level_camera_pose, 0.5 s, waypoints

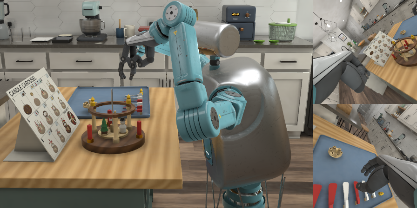R -149 457 1943, -2 100 -2, -80 -1 60, 33, tips 15 23 124, 24 71 125, 7 71 125. L -67 246 1129, -23 97 12, 86 26 -44, 0, tips 21 -44 80, 17 -47 124, 6 -43 74. Base. Camera 626, 0 30 96, 100 0 0
R463614736498600498420499560033t500500500i500500500m500500500 L483561532477597512586526456000t500500500i500500500m500500500 B500500500

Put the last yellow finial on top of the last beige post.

R475629784499600500429500570033 L483561532477597512586526457000t501499501i499499501
